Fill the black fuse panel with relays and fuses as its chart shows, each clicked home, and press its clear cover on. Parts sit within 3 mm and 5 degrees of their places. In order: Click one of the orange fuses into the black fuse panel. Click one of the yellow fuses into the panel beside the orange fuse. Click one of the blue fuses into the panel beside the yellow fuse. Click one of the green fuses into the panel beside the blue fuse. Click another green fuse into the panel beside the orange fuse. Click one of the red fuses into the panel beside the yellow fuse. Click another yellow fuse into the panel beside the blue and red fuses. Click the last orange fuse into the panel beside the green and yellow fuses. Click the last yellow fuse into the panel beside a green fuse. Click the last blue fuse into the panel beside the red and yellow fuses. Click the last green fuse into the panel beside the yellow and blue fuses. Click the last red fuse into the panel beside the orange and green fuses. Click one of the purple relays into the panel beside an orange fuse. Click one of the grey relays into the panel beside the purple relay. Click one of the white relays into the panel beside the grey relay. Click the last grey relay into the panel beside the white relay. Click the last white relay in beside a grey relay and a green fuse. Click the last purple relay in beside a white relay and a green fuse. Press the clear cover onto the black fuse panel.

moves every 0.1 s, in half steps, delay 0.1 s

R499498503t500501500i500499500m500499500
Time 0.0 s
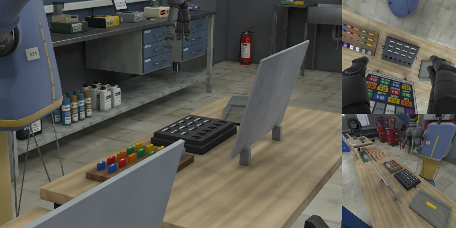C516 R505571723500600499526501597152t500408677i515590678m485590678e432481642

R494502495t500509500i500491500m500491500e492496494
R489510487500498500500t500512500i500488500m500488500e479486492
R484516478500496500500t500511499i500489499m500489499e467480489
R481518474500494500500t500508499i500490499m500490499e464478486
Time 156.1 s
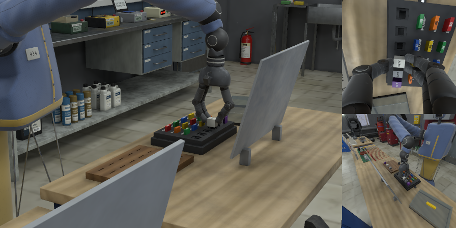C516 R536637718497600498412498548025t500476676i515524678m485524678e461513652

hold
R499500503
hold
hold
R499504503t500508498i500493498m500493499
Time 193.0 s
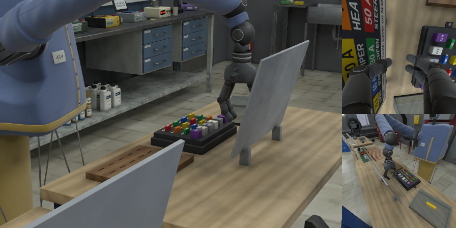C516 R556628693501600500412501548034t500471676i515527678m485528678e476507625

R504498518
R508498537
R512500565
R518500589
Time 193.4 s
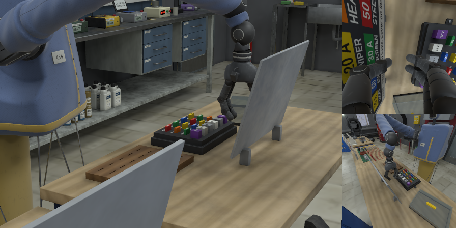C516 R557628696501600500412501548034t500471676i515527678m485528678e478507628

R524500608500498500500e548508579
R526500615500494500500e550506591
R526500620500490500500e550510597
R526502620500488500500e545512597
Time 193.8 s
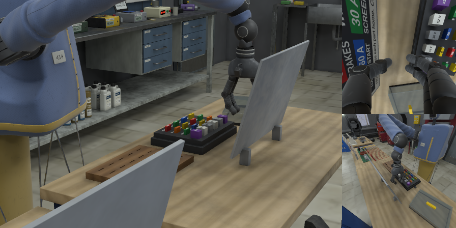C516 R562629718500600500411500546034t500471676i515527678m485528678e488508644

R527502617500486500500e540514600
R527502617500484500500e535514604
R526502620500482500500e533516609
R526500620500482500500e528516613
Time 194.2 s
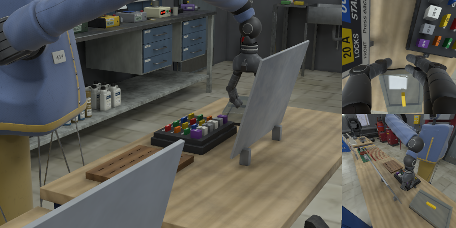C516 R569630744499600500407499537034t500471676i515527678m485528678e496510667

R527500619499486498500e524520614
R527502617501488497500e520522615
R524502616
R523502610499496498500
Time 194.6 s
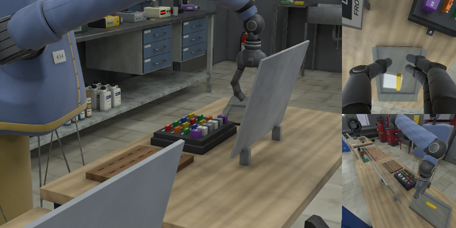C516 R575630770499600499403499526034t500471676i515527678m485528678e501513693

R520502588
R512504565
R508508537
R504510518
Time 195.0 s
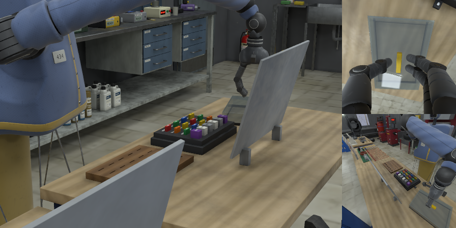C516 R579631789499600499403499524034t500471676i515527678m485528678e502518714

R500508506
R496506501502500499500
R497504499
R498502501
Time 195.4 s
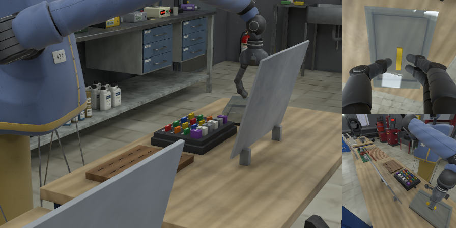C516 R580634792499600499403499524034t500471676i515527678m485528678e503520717

R498500501
hold
hold
hold
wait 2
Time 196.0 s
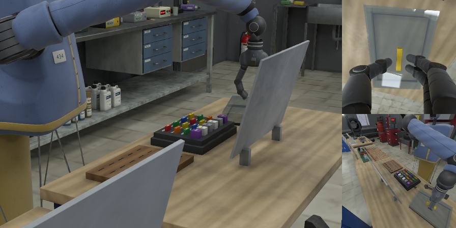C516 R580634792499600500403499524034t500471676i515527678m485528678e503520716

R497498499
R497498497
hold
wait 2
R497502503t500504500i500496500m500495500
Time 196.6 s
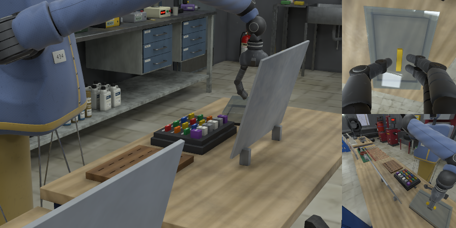C516 R580634791499600500403499524034t500471676i515527678m485528678e503520716

R497508503
R497514503t500504500i500496500
R498516501t500506499i500495499m500495499
R497514499t500501500i500499500m500499500
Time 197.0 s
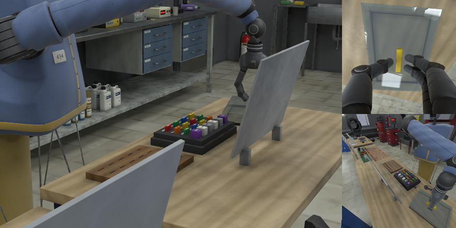C516 R580637792499600500403499524026t500475676i515523678m485523678e504522716

R497510499
R497506499t500498501
R498502501m500501500
hold
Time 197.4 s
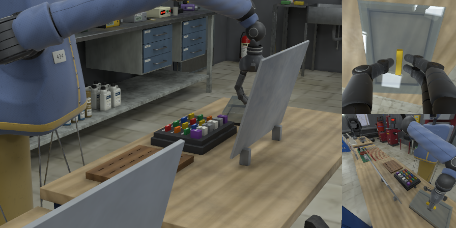C516 R580640792499600500403499524024t500476676i515522678m485522678e504523716

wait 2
Rt500505500i500495500m500495500
hold
Rt500505500i500495500m500495500
Rt500505500i500495500m500495500
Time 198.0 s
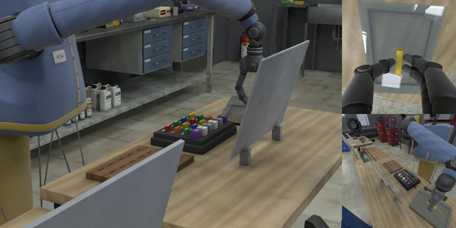C516 R580640792499600500403499524017t500479677i515519678m485519678e504524716

Rt500505500i500495500m500495500
Rt500501500i500499500m500499500
Rt500511495i500492496m500492496
Rt500522489i500483492m500483492
Rt500528485i500477490m500477490
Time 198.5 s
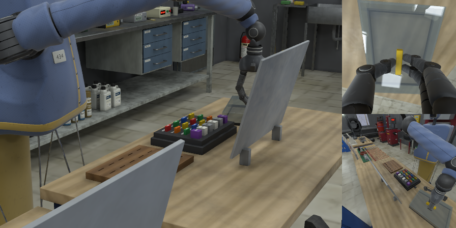C516 R580640792499600500403499524012t500482677i515517678m485517678e504524716

Ri500478490m500478490
R497490499t500527486
R497480499
R496460501
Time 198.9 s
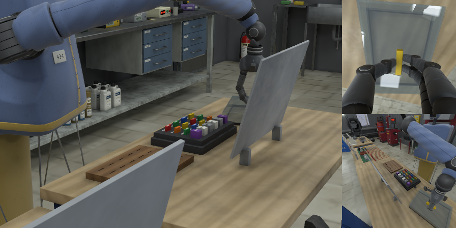C516 R580639792499600500403499524010t500484676i515516678m485516678e504523716

R496440501
R491422492
R481412481e480446483
R466422458500502500500e481444454
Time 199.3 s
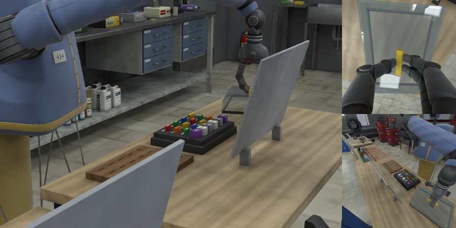C516 R579626791499600500403500524010t500484676i515516678m485516678e502517715

R446452435501506502500e488458416
R435478420501508502500e491472392
R431492415501510502500e491482387
R430496417501512502500e490490390
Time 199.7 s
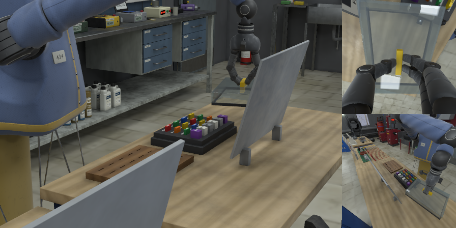C516 R567617777500600500404500529010t500484676i515516678m485516678e498506697

R430498419499514504500e486494395
R430498419499516504500e482498399
R430498419499516504500e479500400
R430498419499514503500e475500401
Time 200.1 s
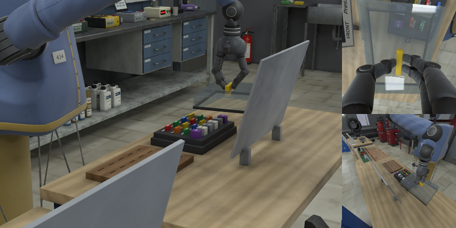C516 R553617759499600500408499539010t500484676i515516678m485516678e494503673

R430500417499514503500e471500402
R430498419501512504500e468502405
R431498421501510504500e463502409
R430498419499508503500e459502412
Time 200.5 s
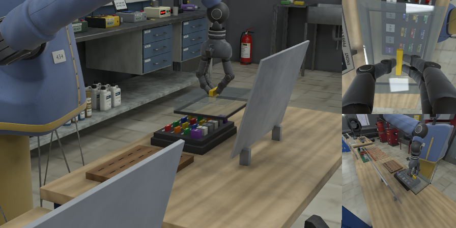C516 R538617740499600501412498547010t500484676i515516678m485516678e487502650

R432498419e449480424
R440506431e448468443
R452520448e465490455
R469530470e488514468
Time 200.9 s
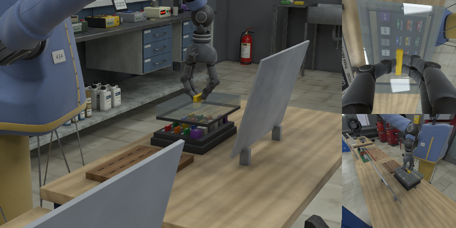C516 R524619724499600500413499550010t500484676i515516678m485516678e476498634

R488530487e503520484
R497522499e509518495
R499516503e508514498
R497508503e506510498
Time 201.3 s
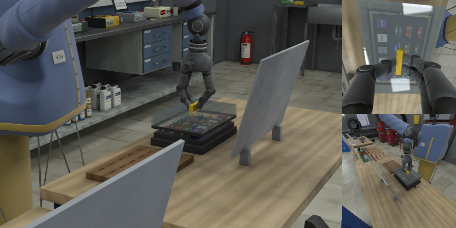C516 R522625720498600500413498550010t500484676i515516678m485516678e475501630

R497502503e504506499
R499500503e503506497
R499500503e501506497
Re501504497
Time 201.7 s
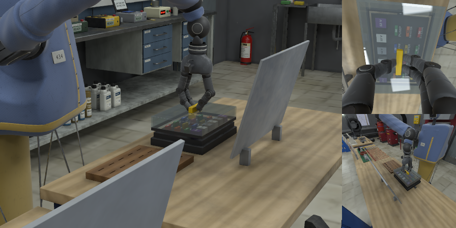C516 R522627720498600500413498550010t500484676i515516678m485516678e476502630

hold
R499496503
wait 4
R499496504
R500496506
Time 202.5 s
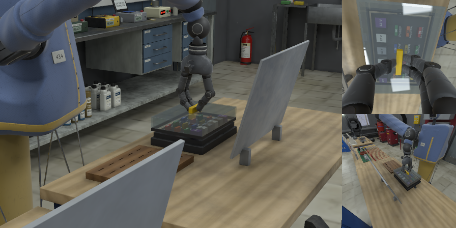C516 R522627720498600500413498550010t500484676i515516678m485516678e476502630

hold
hold
hold
R498498501
R498500501503502501500
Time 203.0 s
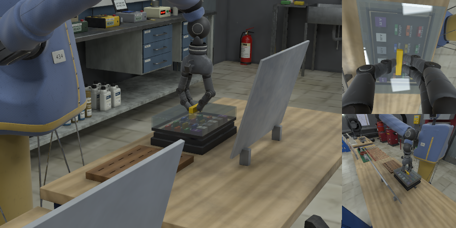C516 R522627721498600500413498550010t500484676i515516678m485516678e476502630

hold
R499500503
R499504503
R499506503
